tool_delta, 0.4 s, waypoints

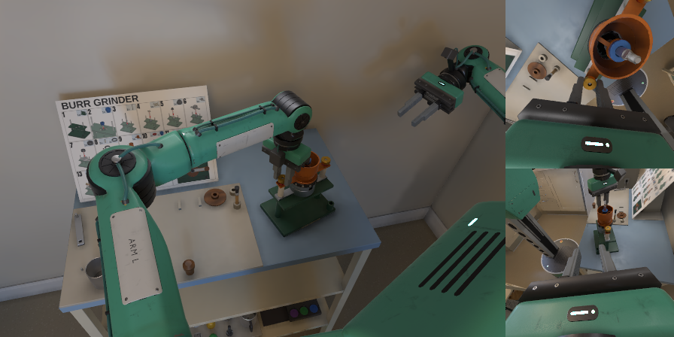R 416 538 728, -75 47 -46, -52 -1 85, 36. L 95 660 620, 0 100 0, 76 0 -65, 24. Base. Camera 841, 2 71 70, 100 -3 0

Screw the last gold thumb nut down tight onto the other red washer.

R500500500500500500500 L500500500500500499515 B500500500
